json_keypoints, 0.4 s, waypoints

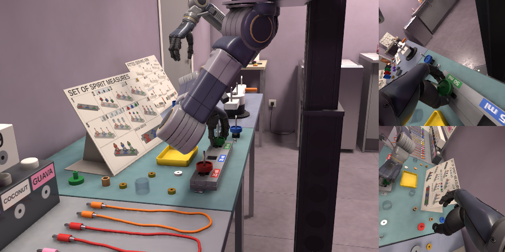R 392 -268 313, 0 0 -100, 50 87 0, 54, tips 15 12 124, 24 81 126, 6 81 126, -10 41 66, -22 39 60. L 208 -27 55, -1 0 -100, 40 92 0, 43, tips 15 -17 125, 24 -75 125, 7 -74 125, -10 -42 56, -22 -41 51. Base. Camera -16 1117 447, 26 -92 -28, -96 -26 -4
{"right": {"points": [391.9, -268.3, 433.2, 373.4, -300.3, 313.1, 410.3, -235.7, 313.3], "thumb": [15.0, 11.8, 124.5], "index": [23.6, 81.0, 125.6], "middle": [6.5, 81.3, 125.5], "ring": [-10.3, 40.6, 65.7], "little": [-21.7, 39.5, 59.7]}, "left": {"points": [208.6, -26.8, 175.0, 220.6, 1.7, 54.8, 195.3, -56.0, 55.1], "thumb": [15.0, -16.5, 124.6], "index": [23.8, -74.7, 125.4], "middle": [6.6, -74.5, 125.4], "ring": [-10.0, -42.2, 55.9], "little": [-21.9, -41.5, 50.8]}, "base": [0.0, 0.0, 0.000]}

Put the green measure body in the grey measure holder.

{"right": {"points": [391.9, -268.3, 433.2, 373.4, -300.3, 313.2, 410.4, -235.6, 313.3], "thumb": [14.8, 11.9, 124.5], "index": [24.1, 81.5, 125.6], "middle": [6.4, 80.9, 125.5], "ring": [-10.4, 40.9, 65.5], "little": [-21.2, 39.5, 59.4]}, "left": {"points": [208.4, -26.8, 174.7, 222.8, 7.5, 54.5, 192.6, -61.6, 54.9], "thumb": [14.9, -10.8, 124.5], "index": [23.9, -81.8, 125.5], "middle": [6.6, -81.6, 125.4], "ring": [-9.9, -41.2, 58.9], "little": [-22.0, -40.5, 53.3]}, "base": [-0.2, 0.1, 0.000]}
